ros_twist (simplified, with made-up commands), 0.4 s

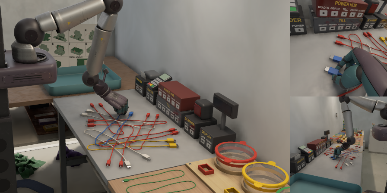R 467 33 14, 26 29 -92, 74 -67 0, 5, tips 16 31 124, 16 58 125, 6 44 67, -10 40 59, -21 40 54. Base. Camera -226 -1654 799, 41 84 -36, 91 -42 4

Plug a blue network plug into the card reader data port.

twist: {linear: {x: 0.020, y: 0.020, z: 0.081}, angular: {x: 0.00, y: -0.01, z: -0.14}}
gripper: {position: 0.000}
thumb: {thumb_x: 0.002, thumb_y: 0.009, thumb_z: -0.005}
index: {index_x: 0.002, index_y: -0.008, index_z: -0.004}
middle: {middle_x: 0.000, middle_y: 0.000, middle_z: -0.008}
ring: {ring_x: 0.000, ring_y: 0.002, ring_z: -0.003}
little: {little_x: -0.001, little_y: 0.003, little_z: -0.004}
cmd_vel: {linear: {x: 0.000, y: 0.000}, angular: {z: 0.000}}
